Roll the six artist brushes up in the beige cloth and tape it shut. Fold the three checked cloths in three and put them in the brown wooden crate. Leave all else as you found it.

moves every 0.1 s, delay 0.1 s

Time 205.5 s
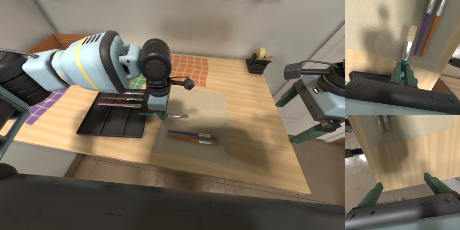C555 R582576295500600500518500598110e638537245 L496595313500600500486500401011e421544304 E505555

L536500491501502499500
L534502492500502499500
L532504493
L528507493500501500500
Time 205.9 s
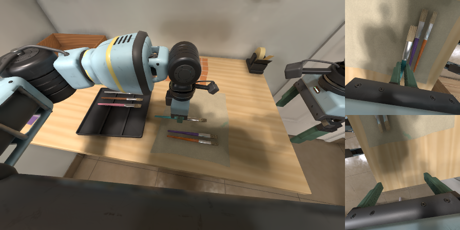C555 R582576295500600500518500598110e638537245 L509595310500600500483500401011e432545305 E505555

L524510494500501500500
L518512496e517502499
L511515497500501499500e510504499
L505517499
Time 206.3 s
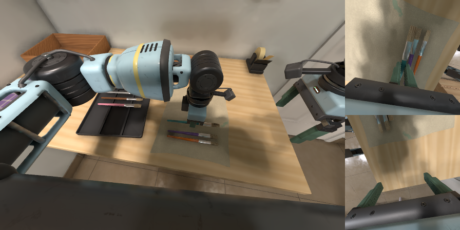C555 R582576295499600500518500598110e638537245 L520600307500600500482500402011e443547305 E505555

L502518499
L500514500
L500508500
L500504500
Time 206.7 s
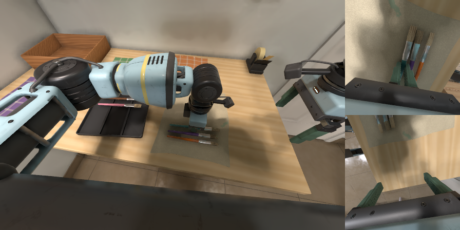C555 R582577295499600500518500598110e638537245 L521607307501600500481500402011e444551304 E505555

hold
hold
hold
L499500500500500501507
hold
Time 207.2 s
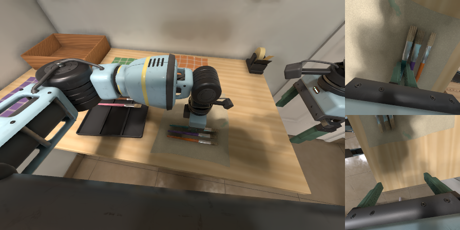C555 R582577295499600500518500598110e638537245 L521607307500600500482500402011e444551304 E505555

L499500500
hold
hold
hold
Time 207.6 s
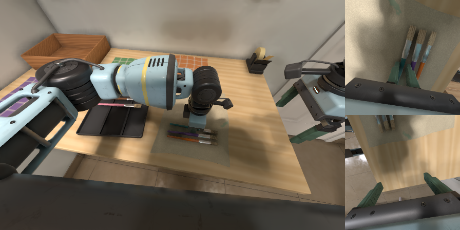C555 R582577295499600500518500598110e638537245 L521607307500600500482500402018e444551304 E505555

L500491500
L499482500
L496478501
L492480503
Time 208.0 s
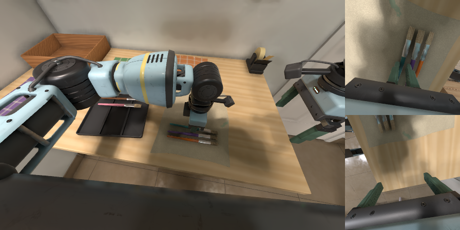C555 R582577295499600500518500598110e638537245 L521603307500600500482500402018e443548305 E505555

L485483506500499500500
L478487509
L473491510500499500500
L471494511500498500503e472494499
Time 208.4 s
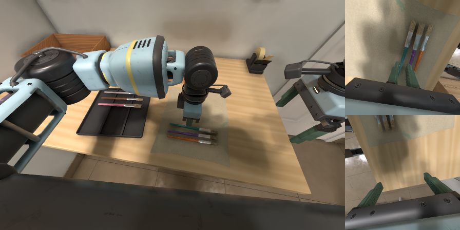C555 R582577295499600500518500598110e638537245 L513596310500600500483500402018e434545305 E505555

L468497512500498500500
L465499513500498500500
L463501513
L462501514500498500500
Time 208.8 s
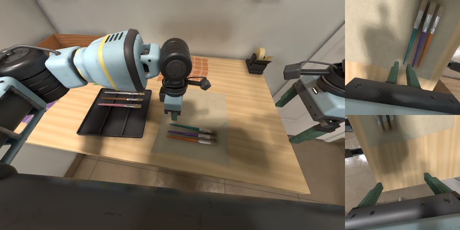C555 R582577296499600500518500598110e638537245 L499595315500600501485501401021e420545304 E505555

L461501514
L460500514500498501500e466497490
L459500515500498501503e468496489
L460500515500498500500e470498488
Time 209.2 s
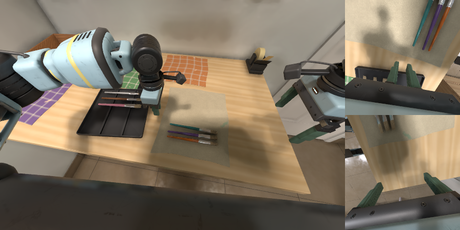C555 R582577295499600500518500598110e638537245 L482595321500600500488500401021e406544299 E505555

L461500514500498500500
L461500514500498500500
L462500514500498500500
L464501514500498500500
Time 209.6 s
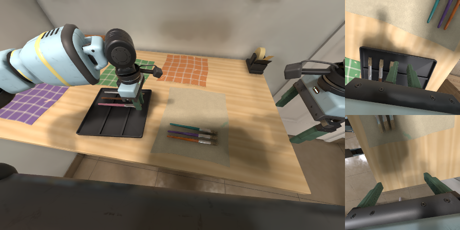C555 R582577295499600500518500598110e638537245 L465595327500600500491500400024e394544293 E505555

L467502513500498501500
L469503511500498501503
L472506510e486499490
L476509509500499500500e488500491
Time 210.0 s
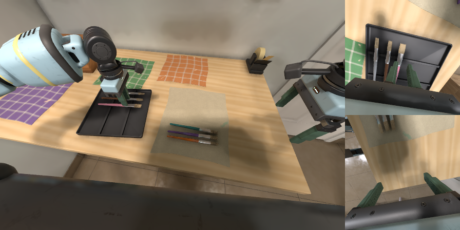C555 R582577295499600500518500598110e638537245 L451596333500600500494500400027e386545288 E505555

L482511507
L488514504500499500500
L495516502
L499516500
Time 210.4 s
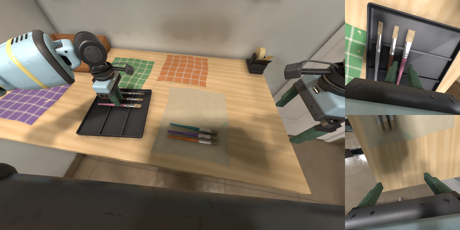C555 R582577295499600500518500598110e638537245 L444601335500600500495500400027e384547286 E505555

L500513500
L500510500
L500506500
hold
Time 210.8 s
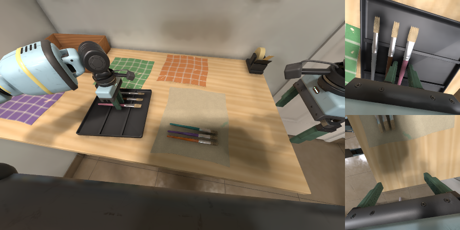C555 R582577295499600500518500598110e638537245 L444606335500600500495500400027e384549286 E505555

hold
L500500500500500500495
hold
L500500500500500500495
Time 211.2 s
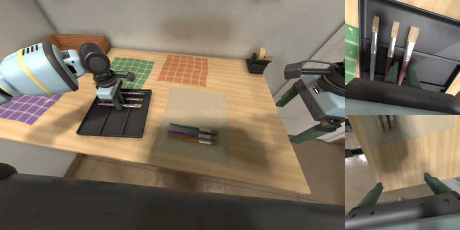C555 R582577295499600500518500598110e638537245 L444607335500600500495500400022e384549286 E505555

hold
L500499500500500500495
hold
L500500500500500500497
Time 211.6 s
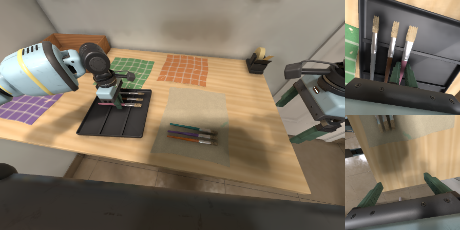C555 R582577295499600500518500598110e638537245 L444606335500600500495500400012e384549286 E505555

hold
L500500500500500500497
L500500500500500500497
L500500500500500500497
L500500500500500500497
L500500500500500500497
L500499500500500500497
L500492500500500500497
L501484500500500500497
L504481499500500500497
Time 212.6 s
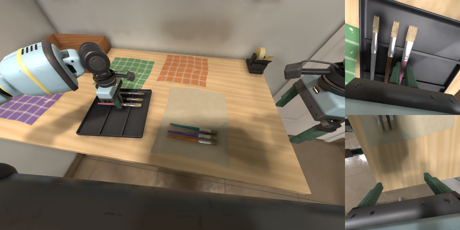C555 R582577295499600500518500598110e638537245 L444604335500600500495500400012e384548286 E505555

L509483496500500500497
L516486494500501500497
L522488492500501500497e510492508
L527492489500501500497
